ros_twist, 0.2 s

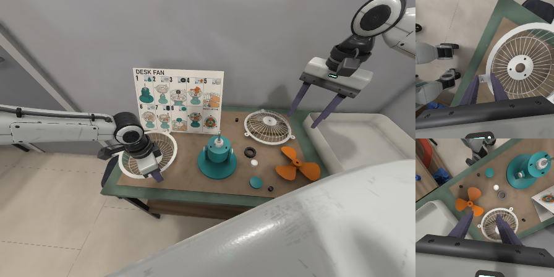R 345 -443 263, 0 0 -100, 90 43 0, 67. L 421 71 76, -1 0 -100, 99 17 -1, 34. Base. Head -21 51. Camera 141 -27 579, 58 -22 -78, -36 -93 0

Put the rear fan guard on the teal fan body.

right_twist: {linear: {x: 0.000, y: 0.000, z: 0.000}, angular: {x: 0.00, y: 0.00, z: 0.00}}
right_gripper: {position: 0.067}
left_twist: {linear: {x: -0.002, y: 0.000, z: 0.115}, angular: {x: 0.00, y: 0.00, z: 0.00}}
left_gripper: {position: 0.024}
cmd_vel: {linear: {x: 0.000, y: 0.000}, angular: {z: 0.00}}
head: {pan: 0.00, tilt: 0.00}
